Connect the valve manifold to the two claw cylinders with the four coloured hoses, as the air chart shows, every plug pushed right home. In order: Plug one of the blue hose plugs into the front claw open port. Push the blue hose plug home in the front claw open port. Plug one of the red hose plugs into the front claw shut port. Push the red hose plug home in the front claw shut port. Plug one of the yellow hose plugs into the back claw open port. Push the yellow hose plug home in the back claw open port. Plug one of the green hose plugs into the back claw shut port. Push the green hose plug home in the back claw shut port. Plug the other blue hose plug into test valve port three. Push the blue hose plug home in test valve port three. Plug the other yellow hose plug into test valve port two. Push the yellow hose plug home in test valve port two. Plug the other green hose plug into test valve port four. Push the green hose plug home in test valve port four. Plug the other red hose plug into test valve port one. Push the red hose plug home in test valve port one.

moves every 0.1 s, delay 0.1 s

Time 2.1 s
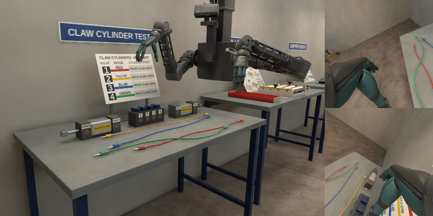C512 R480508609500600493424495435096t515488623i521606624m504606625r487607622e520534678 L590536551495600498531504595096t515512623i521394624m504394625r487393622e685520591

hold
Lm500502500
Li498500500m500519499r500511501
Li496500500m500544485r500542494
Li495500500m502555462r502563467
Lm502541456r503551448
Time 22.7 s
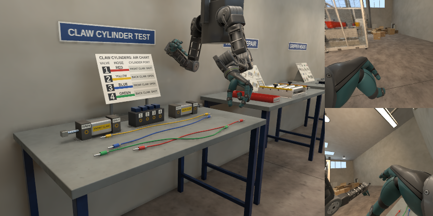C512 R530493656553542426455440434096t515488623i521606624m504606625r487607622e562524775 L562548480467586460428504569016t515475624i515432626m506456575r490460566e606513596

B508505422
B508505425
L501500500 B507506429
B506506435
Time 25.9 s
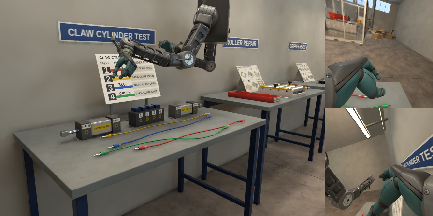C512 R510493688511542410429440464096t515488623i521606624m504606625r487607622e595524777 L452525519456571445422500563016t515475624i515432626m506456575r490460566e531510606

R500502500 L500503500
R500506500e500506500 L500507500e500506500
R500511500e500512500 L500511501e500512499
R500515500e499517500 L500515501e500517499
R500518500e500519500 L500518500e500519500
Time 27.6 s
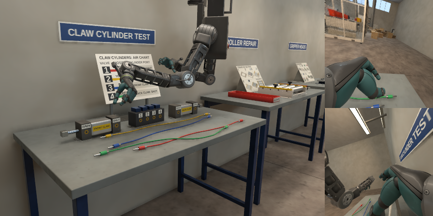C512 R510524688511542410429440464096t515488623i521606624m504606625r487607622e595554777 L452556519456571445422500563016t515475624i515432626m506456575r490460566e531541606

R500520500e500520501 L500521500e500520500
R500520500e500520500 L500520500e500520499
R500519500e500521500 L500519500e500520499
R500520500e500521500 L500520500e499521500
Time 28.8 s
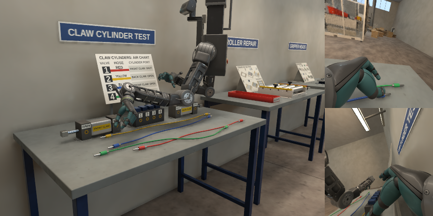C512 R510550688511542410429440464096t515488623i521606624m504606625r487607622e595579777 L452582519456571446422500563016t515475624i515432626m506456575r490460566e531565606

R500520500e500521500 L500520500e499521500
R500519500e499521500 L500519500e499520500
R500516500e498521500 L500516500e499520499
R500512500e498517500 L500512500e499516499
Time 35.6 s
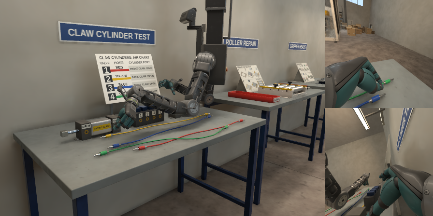C512 R510562688511542410429440464096t515488623i521606624m504606625r487607622e595593777 L449582512441573465451502587000t514461624i517448625m506457574r490460566e538578598

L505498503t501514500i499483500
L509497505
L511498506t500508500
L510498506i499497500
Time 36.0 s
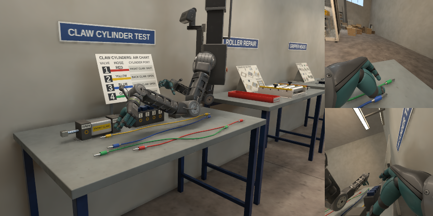C512 R510562688511542410429440464096t515488623i521606624m504606625r487607622e595593777 L452581514441573465451502587015t515474624i516432625m506457575r490460566e540580599

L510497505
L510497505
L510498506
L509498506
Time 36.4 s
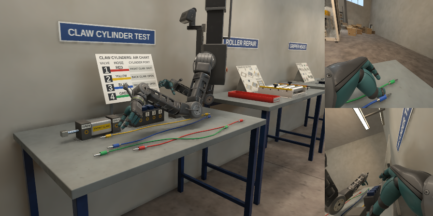C512 R510562688511542410429440464096t515488623i521606624m504606625r487607622e595593777 L456580516441573465451502587016t515475624i515432625m506457574r490460566e543581601

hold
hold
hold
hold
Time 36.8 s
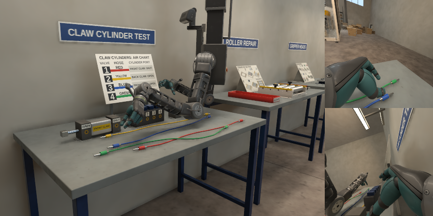C512 R510562688511542410429440464096t515488623i521606624m504606625r487607622e595593777 L457580517441573465451502587016t515475624i515432625m506457574r490460566e544582602

hold
L507498506500498500500
L512498511500495501500
L502510511501492502500
L489523507501490502500e488501508
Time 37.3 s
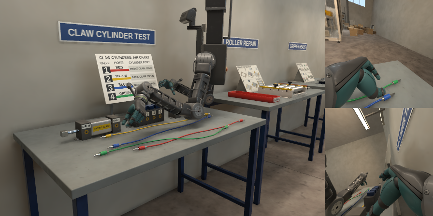C512 R510562688511542410429440464096t515488623i521606624m504606625r487607622e595593777 L460579520442572463448502585016t515475624i515432625m506457575r490460566e546584603

L484530503500492502500e489500506
L488530499499495501500e493500505
L494526499500497500500e496500504
L497520500500498500500
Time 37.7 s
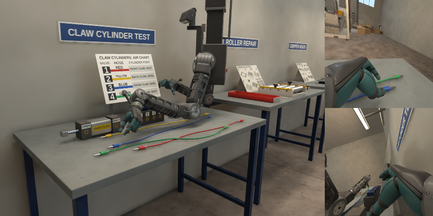C512 R510562688511542410429440464096t515488623i521606624m504606625r487607622e595593777 L455592521445571456438500578016t515475624i515432625m506457575r490460566e541584607

L499511500
hold
hold
hold
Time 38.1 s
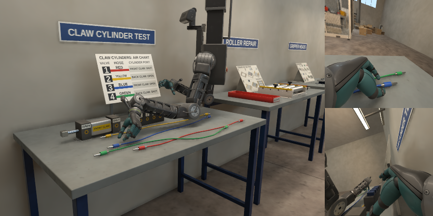C512 R510562688511542410429440464096t515488623i521606624m504606625r487607622e595593777 L455596521445571455437500578016t515475624i515432625m506457575r490460566e541584608

hold
L494504489
L489509480500501501500
L489512483
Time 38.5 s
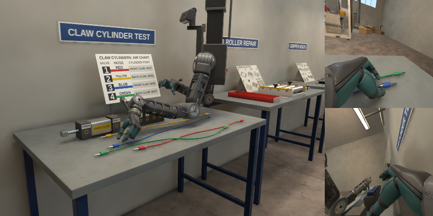C512 R510562688511542410429440464096t515488623i521606624m504606625r487607622e595593777 L453597518445571456437500578016t515475624i515432625m506457575r490460566e540583607

L492513491
L496512497
L499508499
L500504500
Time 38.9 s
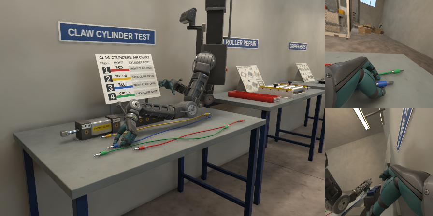C512 R510562688511542410429440464096t515488623i521606624m504606625r487607622e595593777 L450602514444570456438500578016t515475624i515432625m506457575r490460566e537581605

hold
hold
hold
L501501501t499494500i500504500
L501500501
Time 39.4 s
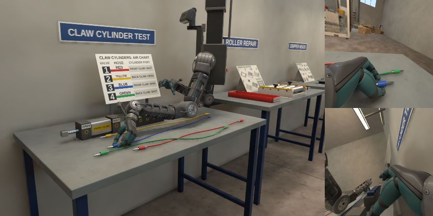C512 R510562688511542410429440464096t515488623i521606624m504606625r487607622e595593777 L450602514444570456438500578015t516475624i515432625m506457574r490460566e537581605

Li500505500
L500500500t499495500i500505500
Lt499496500i500505500
Lt499495500i500505500
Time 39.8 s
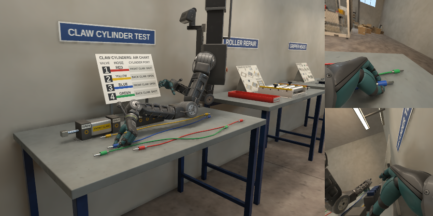C512 R510562688511542410429440464096t515488623i521606624m504606625r487607622e595593777 L450602514444570456438500578006t516468625i515438626m506457574r490460566e537581605

Lt499499500i500501500
Lt501488496i502512496m500500498r500500498
Lt502478491i504522491m500500497r500500497
Lt501482493i503517493m500500497r500500497
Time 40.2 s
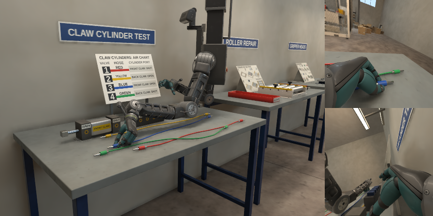C512 R510562688511542410429440464096t515488623i521606624m504606625r487607622e595593777 L450602514444570456438499578003t516466625i516440625m506457573r490460565e537581605

L500498500t500487495i502513495m500500497r500500497
L500489499499503500500m500500497r500500497
L499478498499507500500t501487496m500500497r500500497
L499470497498511500500m500500497r500500497e512499489
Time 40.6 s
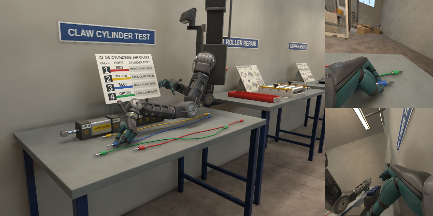C512 R510562688511542410429440464096t515488623i521606624m504606625r487607622e595593777 L450599514443570457440500580003t515466624i516441625m506456570r490460561e537581604

L498468496497515499500e516498485
L498471494497517499500i502512496m500500497r500499497e516496484
L497474493497518499500
L496478494497519500500m500500497
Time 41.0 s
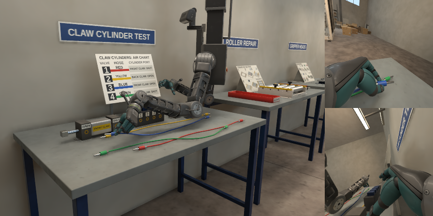C512 R510562688511542410429440464096t515488623i521606624m504606625r487607622e595593777 L449586512436569468459504591003t515466624i516441625m507456566r490459558e543580599

L495481493497519500500m500500497r500499499
L495485493497519500500t502485495i502514495m500499498
L494488493497519500500t503482493i503517493m500499498r500499499
L493491494497519500500t503479492i504520492r500499499
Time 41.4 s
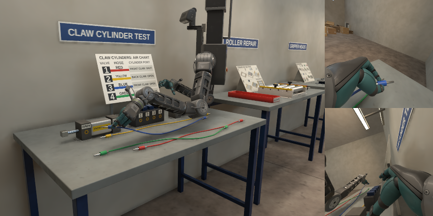C512 R510562688511542410429440464096t515488623i521606624m504606625r487607622e595593777 L446579510429569484486508599003t515466624i516441625m507456563r490458557e549577592

L492493495497519500500t503476490i504522490r500499499
L491495495498519500500t503474489i504525488e512482478
L491497495498519500500t503472488i502528486e510480477
L490500496498519500500t505472488e507479479
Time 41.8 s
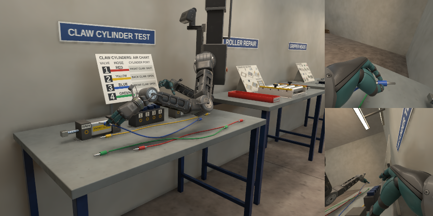C512 R510562688511542410429440464096t515488623i521606624m504606625r487607622e595593777 L443576509427569502514512598002t515465624i518441625m507455562r490457556e554571583

L488503498498519500500t506471487e502479482
L486505500498518501500i505527487e497479484
L485507501498518501500
L484510503498518501500
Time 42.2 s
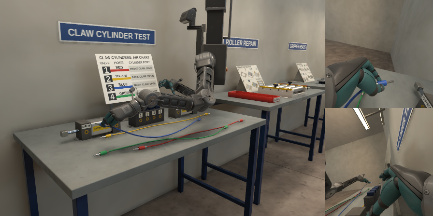C512 R510562688511542410429440464096t515488623i521606624m504606625r487607622e595593777 L437578509430569521543516589002t517465624i516442625m507455562r490457556e554560574

L483513504498517501500
L481517508498516500500
L479520512498515500500t503474489i505524489
L479522514498514501500t503471487i506527487
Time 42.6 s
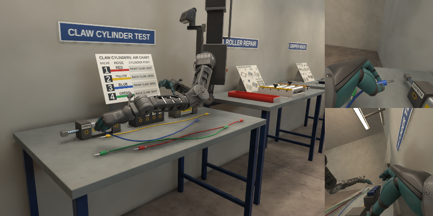C512 R510562688511542410429440464096t515488623i521606624m504606625r487607622e595593777 L430584512436569534560518578002t517465624i516442625m507455562r490457556e546556573

L480521515499511501500t502474489i505524489
L483518514499508500500t502472488i505526488
L488514511499505500500t502474489i505524489
L494507506t501482494i503517494r500499500
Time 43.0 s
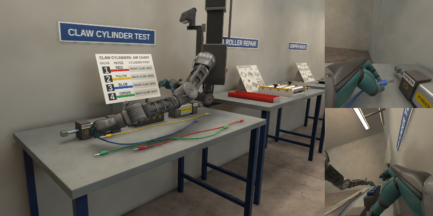C512 R510562688511542410429440464096t515488623i521606624m504606625r487607622e595593777 L422593518441569542571520567002t517465624i516441625m507455562r490457556e530552577

L498503502500501499500t500487496i502512496
hold
hold
hold
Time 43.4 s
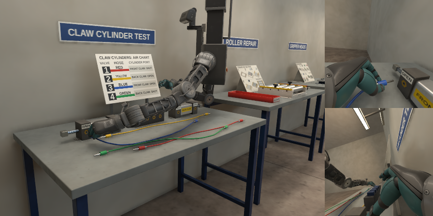C512 R510562688511542410429440464096t515488623i521606624m504606625r487607622e595593777 L422594519442569543572520567003t517466624i516441625m507455562r490456556e528552578

L501500500
hold
hold
hold
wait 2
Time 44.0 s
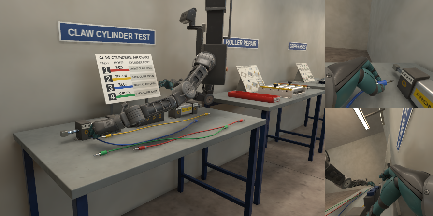C512 R510562688511542410429440464096t515488623i521606624m504606625r487607622e595593777 L422594519442569543572519567003t517466624i516441625m507455562r490456556e529552578

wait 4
L498500506498502499500
L495500511497503498500
L494501514496504497500t499487495
L494501513497504497500
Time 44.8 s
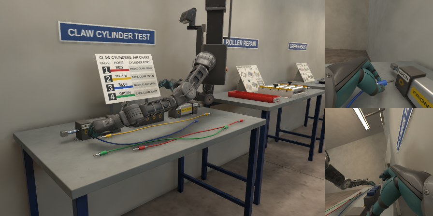C512 R510562688511542410429440464096t515488623i521606624m504606625r487607622e595593777 L420594523445572542575520563003t517466624i516441625m507455562r490456556e530553578

L497500509498503498500
L499499503
hold
hold
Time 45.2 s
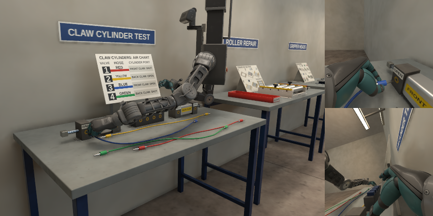C512 R510562688511542410429440464096t515488623i521606624m504606625r487607622e595593777 L420594525448574542577520561003t516466624i516441625m507455562r490456556e530554578

hold
hold
hold
hold
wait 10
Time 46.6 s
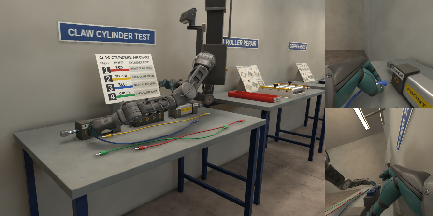C512 R510562688511542410429440464096t515488623i521606624m504606625r487607622e595593777 L420594525447574542577520561003t516466624i516441625m507455562r490456556e530554578

hold
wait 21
L499500501500498500500
L498500503501495500500
L498500505501495501500
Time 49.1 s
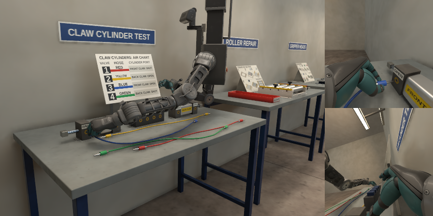C512 R510562688511542410429440464096t515488623i521606624m504606625r487607622e595593777 L419594525446574541575519564003t516466624i516441625m507455562r490456556e532555578

L498500506t501486496i503515494
L496499505t501488497i502513495
L496499504
L496500504t501486496
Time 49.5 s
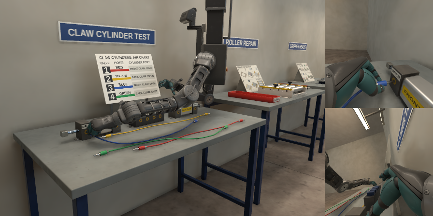C512 R510562688511542410429440464096t515488623i521606624m504606625r487607622e595593777 L418593527444573540573520565004t516467624i516442625m507455562r490456556e533557579

L497501504
L498500502
hold
hold
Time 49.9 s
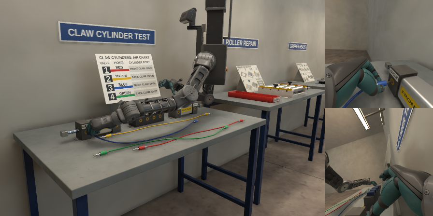C512 R510562688511542410429440464096t515488623i521606624m504606625r487607622e595593777 L417594528444573540573520565004t516467624i516442625m507455562r490456556e533557579

hold
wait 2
L498500502
L496501504t501485495i502513495
L494501504
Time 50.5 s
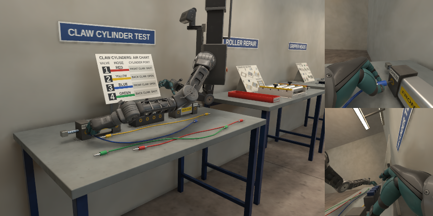C512 R510562688511542410429440464096t515488623i521606624m504606625r487607622e595593777 L417594529444573540573520565004t516467624i516442625m507455562r490456556e533557579

L494501504
L495500505t503481494i503516494
L496500507t505478492i504519492
L496500507t505475490i504522490
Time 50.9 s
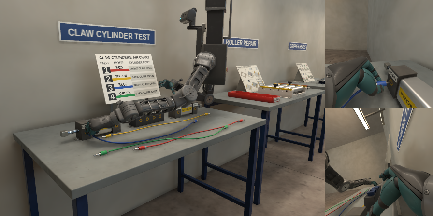C512 R510562688511542410429440464096t515488623i521606624m504606625r487607622e595593777 L415594529444573539573520565003t514466624i516442625m507455562r490456556e531557580

L496500507501500500500t506472488i504525488
Lt506470486i502528485
L498501503t507469485i504529485
hold
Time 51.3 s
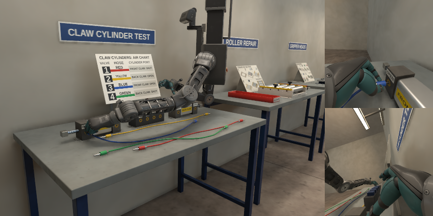C512 R510562688511542410429440464096t515488623i521606624m504606625r487607622e595593777 L414593531444573539573520566002t513466624i516442625m507455562r490456556e532558580

hold
hold
L499501501
L500501500t506476490i504522490
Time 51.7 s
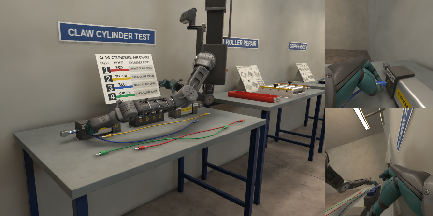C512 R510562688511542410429440464096t515488623i521606624m504606625r487607622e595593777 L414594531444573540573520566002t514465624i516442625m507455562r490456556e532557580

Lt502491498i501508498
Lt500501500i500499500
L500500500t500503500i500497500
Lt500504500i500495500
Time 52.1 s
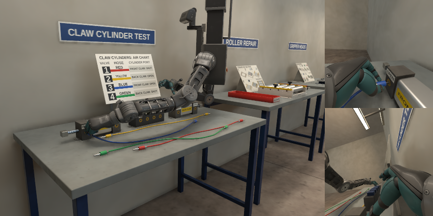C512 R510562688511542410429440464096t515488623i521606624m504606625r487607622e595593777 L414594531444573540573520566005t514468624i516440625m507455562r490456556e532557580

Lt501508500i500491500m500501505r500502504
Li499493500m500501504r500501505
Lt501504500m500501509r500501505
L501500499r500501505
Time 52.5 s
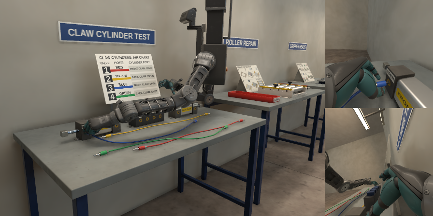C512 R510562688511542410429440464096t515488623i521606624m504606625r487607622e595593777 L414594531444573540573520566016t514475624i515432625m507456566r490458560e532557580

L503500497m500500503r500501504
L506500494m499500502r500502504
L507500492m499500502
L506500492
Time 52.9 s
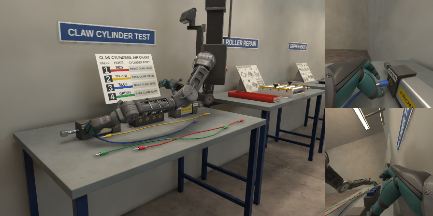C512 R510562688511542410429440464096t515488623i521606624m504606625r487607622e595593777 L417594529444573540573520566016t515475624i515431625m506457572r490460565e532557579

L504500496m500499502r500500501
hold
hold
hold
hold
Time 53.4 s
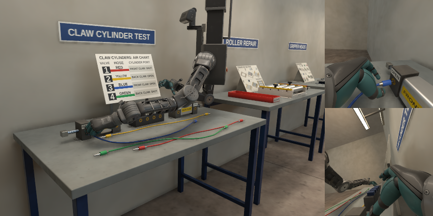C512 R510562688511542410429440464096t515488623i521606624m504606625r487607622e595593777 L418594528444573540573520566017t515475624i515431625m506456574r490460566e533557579

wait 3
L500500500500499500500
hold
L500501500
hold
Lt500495500i500503500
